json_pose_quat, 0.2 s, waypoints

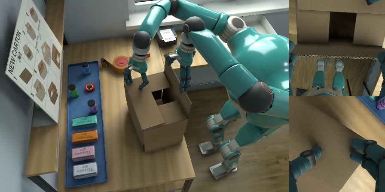R 595 -149 253, 22 12 -97, 58 -82 3, 44, tips 0 -32 146, 12 30 147, -12 29 146. L 444 -41 375, 18 0 -98, 1 -100 0, 126, tips 0 75 145, 12 -74 147, -12 -74 147. Base. Camera 756 544 1144, -17 -56 -81, -95 31 -2
{"right": {"position": [0.595, -0.149, 0.253], "rotation": [0.025, -0.945, -0.303, -0.123], "gripper": 0.044, "thumb": [0.000, -0.032, 0.146], "index": [0.012, 0.030, 0.147], "middle": [-0.012, 0.029, 0.146]}, "left": {"position": [0.444, -0.041, 0.375], "rotation": [0.001, 0.996, 0.006, 0.089], "gripper": 0.126, "thumb": [0.000, 0.075, 0.145], "index": [0.012, -0.074, 0.147], "middle": [-0.012, -0.074, 0.147]}, "base": [0.000, 0.000, 0.000]}

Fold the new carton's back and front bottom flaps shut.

{"right": {"position": [0.598, -0.150, 0.244], "rotation": [0.012, -0.945, -0.305, -0.120], "gripper": 0.043, "thumb": [0.000, -0.030, 0.145], "middle": [-0.012, 0.030, 0.147]}, "left": {"position": [0.414, -0.037, 0.372], "rotation": [0.003, 0.988, 0.007, 0.154], "middle": [-0.012, -0.073, 0.146]}}
